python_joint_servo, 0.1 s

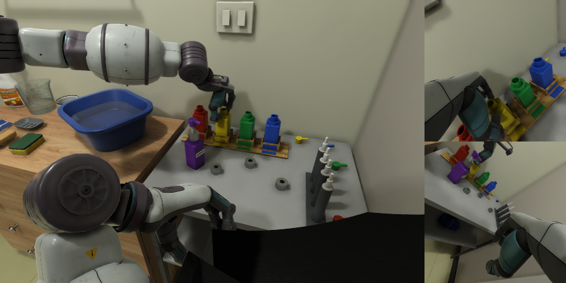R joints 16 -5 -52 138 -67 -115 19, 377 -19 911, 0 -39 -92, 95 -29 12, 50, tips 22 23 154, 30 93 155, 6 93 154. L joints 101 43 -93 93 47 -55 61, 848 158 903, 4 -2 -100, -100 9 -4, 23, tips 24 -28 133, 25 -88 135, 8 -55 81. Torso joints 478. Base. Camera 163 -145 1306, 74 37 -57, 44 -90 -2
right.servo_j([0.285, -0.081, -0.908, 2.414, -1.176, -2.008, 0.330])
right.gripper.move(0.050)
right.move_thumb(0.022, 0.023, 0.154)
right.move_index(0.030, 0.093, 0.155)
right.move_middle(0.006, 0.093, 0.154)
left.servo_j([1.766, 0.748, -1.617, 1.628, 0.815, -0.958, 1.056])
left.gripper.move(0.023)
left.move_thumb(0.024, -0.028, 0.133)
left.move_index(0.025, -0.088, 0.135)
left.move_middle(0.008, -0.055, 0.081)
torso.move(0.478)
base.move(0.000, 0.000, 0.000)

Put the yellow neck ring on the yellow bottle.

right.move_index(0.030, 0.092, 0.155)
right.move_middle(0.006, 0.094, 0.154)
left.gripper.move(0.026)
left.move_thumb(0.024, -0.026, 0.133)
left.move_index(0.025, -0.090, 0.135)
